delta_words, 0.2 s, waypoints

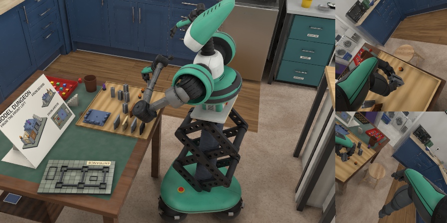R 120 941 1919, -1 100 0, -97 -1 22, 96, tips 15 -12 123, 21 106 124, 4 106 125, -13 107 122, -28 104 102. L -63 1128 1697, 0 100 0, 75 0 -66, 19, tips 16 -30 124, 23 -64 125, 6 -64 125, -10 -41 57, -21 -40 52. Base. Camera 1255, 2 62 78, 100 -4 0

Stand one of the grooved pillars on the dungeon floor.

R near 1t500500500i500500500 L left 25 up 19 near 45 ccw 3 close 15t502486495i499507498m500507497r500500500l500499499 B500500500
